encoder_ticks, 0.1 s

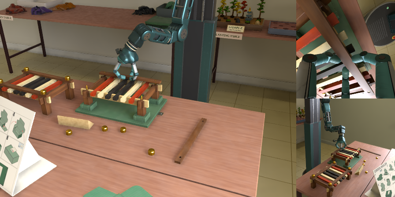R joints 22 10 99 -24 -76 -141, 451 -193 859, 4 0 -100, -48 88 -2, 29, tips 0 -22 135, 22 13 135, -19 11 134. Torso joints 730. Base. Camera 1662 386 1466, -82 -32 -47, -36 93 0
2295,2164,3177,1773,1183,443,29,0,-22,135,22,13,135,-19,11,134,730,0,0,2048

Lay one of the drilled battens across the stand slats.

2295,2162,3168,1771,1195,449,15,0,-19,133,13,8,130,-13,8,131,730,0,0,2048
